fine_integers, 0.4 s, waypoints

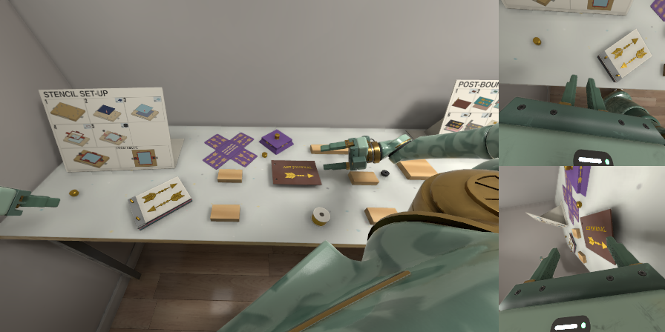R 345 -519 95, 68 64 -37, -21 -32 -92, 88. L 583 221 170, 34 -33 -88, -70 -71 0, 19. Base. Head -34 47. Camera 127 -46 537, 56 -38 -73, -57 -83 0
34469,-51859,9533,-18672,7148,-5878,8841,58320,22123,17045,26673,-10900,6758,1923,0,0,0,-6005,8231

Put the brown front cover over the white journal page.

34208,-52671,8824,-18668,7184,-5883,8841,58332,22131,17074,26672,-10899,6755,1923,-1,7,1,-5998,8231
